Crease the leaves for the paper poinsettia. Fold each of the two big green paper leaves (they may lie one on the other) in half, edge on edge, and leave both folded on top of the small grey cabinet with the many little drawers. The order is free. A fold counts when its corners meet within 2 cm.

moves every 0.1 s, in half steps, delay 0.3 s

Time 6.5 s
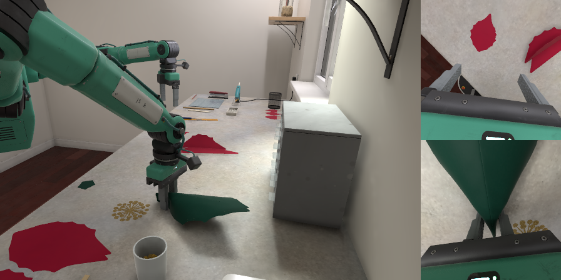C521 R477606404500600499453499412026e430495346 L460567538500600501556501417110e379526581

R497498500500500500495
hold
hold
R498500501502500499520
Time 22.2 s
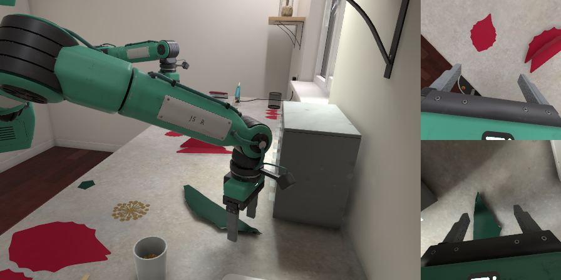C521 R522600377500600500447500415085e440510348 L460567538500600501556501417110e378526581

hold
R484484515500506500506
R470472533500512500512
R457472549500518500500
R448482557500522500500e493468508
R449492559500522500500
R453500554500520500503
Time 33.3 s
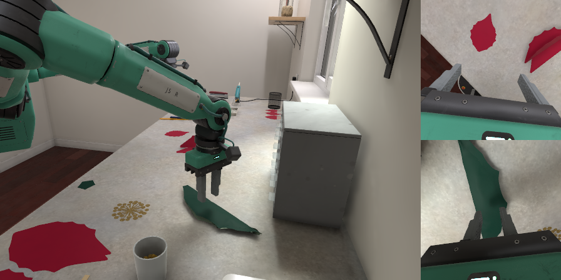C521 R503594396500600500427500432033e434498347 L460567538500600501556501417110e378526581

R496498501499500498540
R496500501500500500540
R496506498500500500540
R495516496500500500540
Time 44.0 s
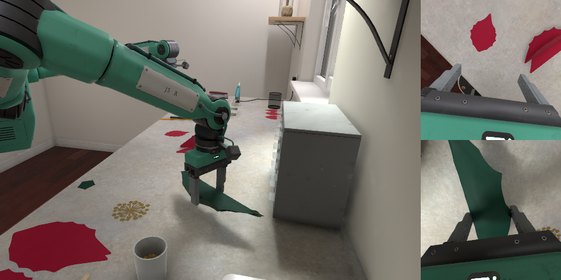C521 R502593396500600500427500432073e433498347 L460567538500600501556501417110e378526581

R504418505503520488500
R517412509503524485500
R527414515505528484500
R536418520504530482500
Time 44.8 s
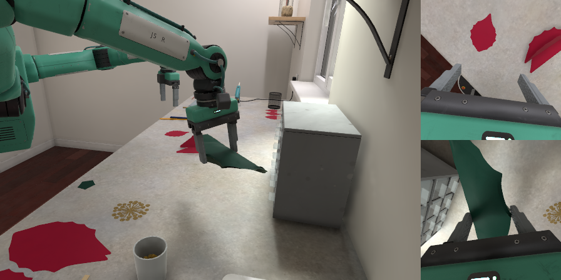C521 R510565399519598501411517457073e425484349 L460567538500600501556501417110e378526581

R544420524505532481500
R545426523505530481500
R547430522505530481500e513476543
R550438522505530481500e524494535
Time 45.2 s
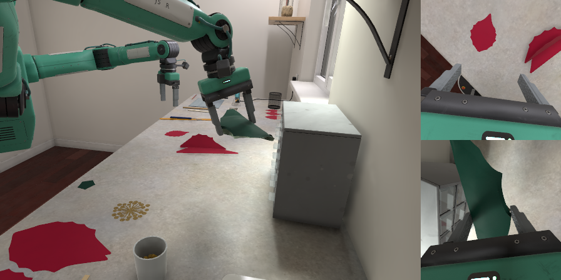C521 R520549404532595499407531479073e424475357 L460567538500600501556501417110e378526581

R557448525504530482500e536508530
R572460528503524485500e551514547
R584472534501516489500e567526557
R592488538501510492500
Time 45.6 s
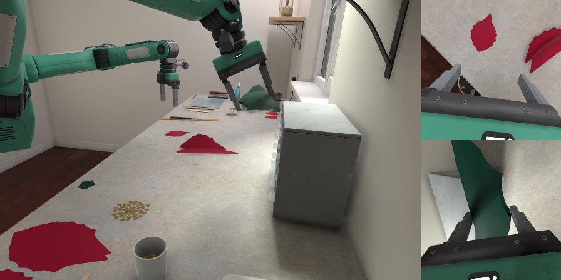C521 R531535409544590494410544501073e426470365 L460567538500600501556501417110e378526581

R594500536501510492500e575540571
R588506533501508492500e572546571
R581508526502508493500e563546572
R569506525501506494500
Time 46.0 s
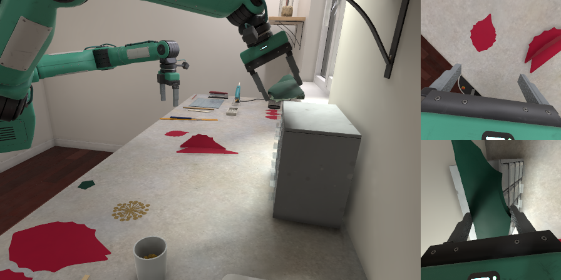C521 R547531416548587490414549512073e438474376 L460568538500600501556501417110e378526581

R560504522501504494500
R549502521501504494500
R537502515499504496500
R519500508
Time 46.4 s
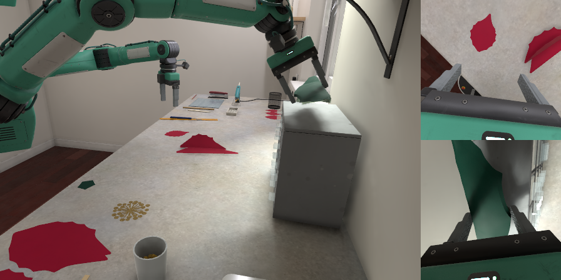C521 R565533422551585488417552518073e451483391 L460567538500600501556501417110e378526581

hold
hold
hold
hold
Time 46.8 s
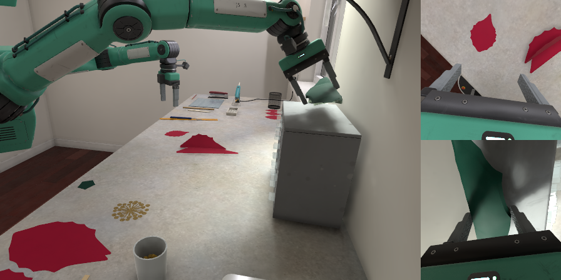C521 R574534425552584486418554520073e457489400 L460568538500600501556501417110e378526581

hold
hold
R496496501
hold
hold
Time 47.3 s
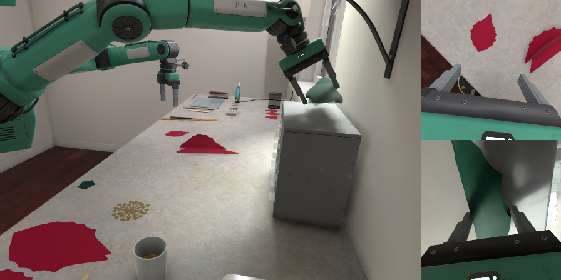C521 R574534425553584486418554520073e457489400 L460567538500600501556501417110e378526581

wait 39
R494498502
R488504507
R481512515
R478514517
R481510515
R488504507e504508499
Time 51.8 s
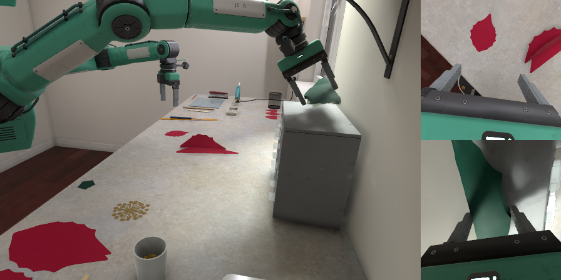C521 R573535426552584486418554520073e457488400 L460567538500600501556501417110e378526581

hold
R496498501
hold
hold
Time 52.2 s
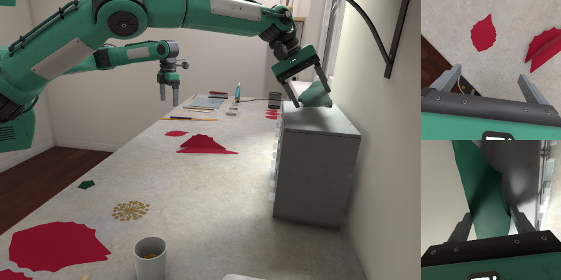C521 R571537429553584486419554520073e456487398 L460567538500600501556501417110e378526581

hold
hold
R496496501
hold
hold
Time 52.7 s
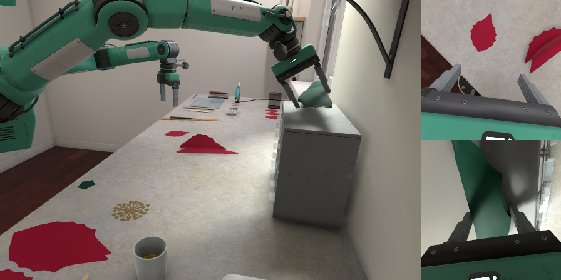C521 R571537429553584486418554520073e456487398 L460567538500600501556501417110e378526581

hold
R496496501502500499518
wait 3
R494496502
R487488503
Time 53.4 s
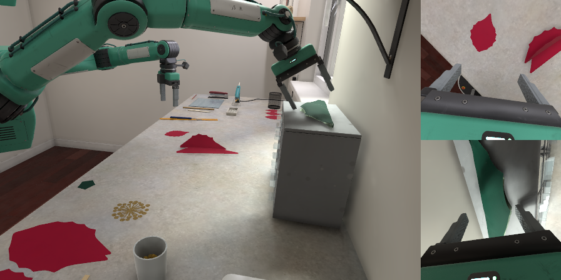C521 R571537429553584487419555520091e456487398 L460567538500600501556501417110e378526581

R475476504e498498491
R462466509e490492480
R450464511e483482478
R434466516e479480466
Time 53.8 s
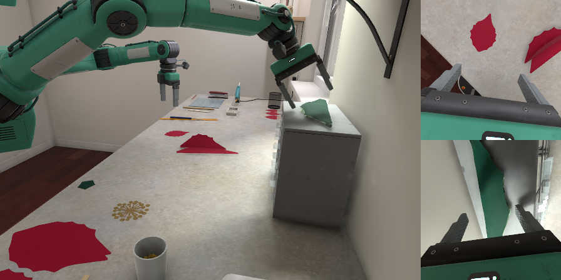C521 R569536429553584487419555520091e455486397 L460568538500600501556501417110e378526581

R420470521e476482458
R416472522e472478464
R416472522e471474472
R422476520
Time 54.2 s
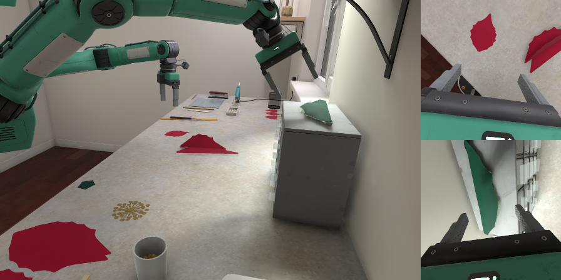C521 R558529432553584487419555520091e450482390 L460567538500600501556501417110e378526581

R431480518
R441482515500500503500
R453486511
R472490506
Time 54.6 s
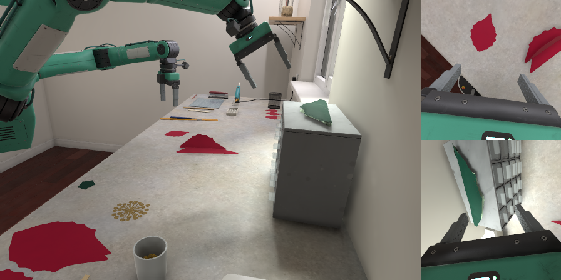C521 R542524436554583487419555520091e443476381 L460567538500600501556501417110e378526581

hold
hold
hold
hold
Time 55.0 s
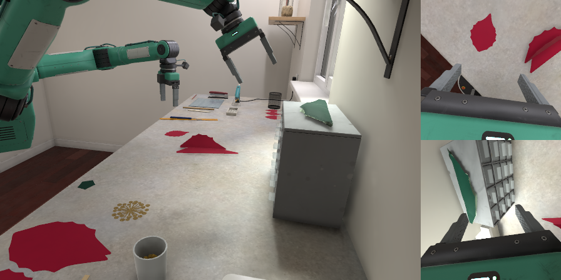C521 R534522438553584486419555520091e439474378 L460567538500600501556501417110e378526581

hold
hold
hold
hold
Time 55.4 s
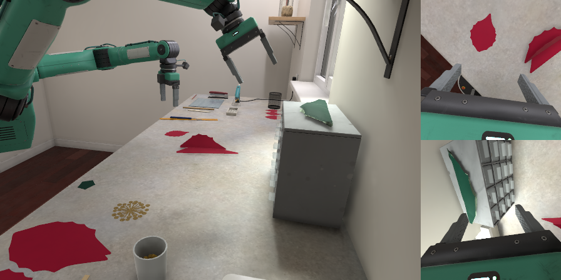C521 R534522438553584486419554520091e439474378 L460568538500600501556501417110e378526581

hold
R496498501
hold
hold
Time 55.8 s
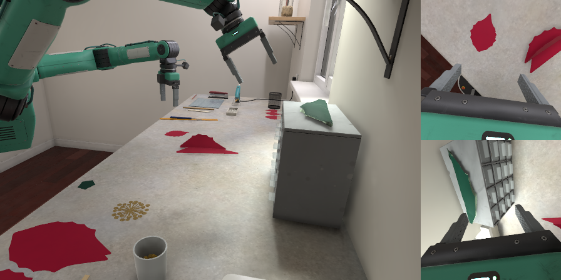C521 R534522438553584486419554520091e439474378 L460567538500600501556501417110e378526581

hold
hold
hold
hold
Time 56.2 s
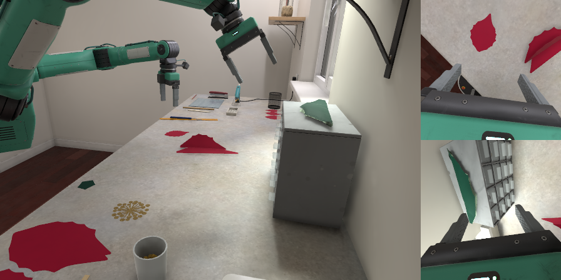C521 R534522438553584486419554520091e439474378 L460567538500600501556501417110e378526581

done
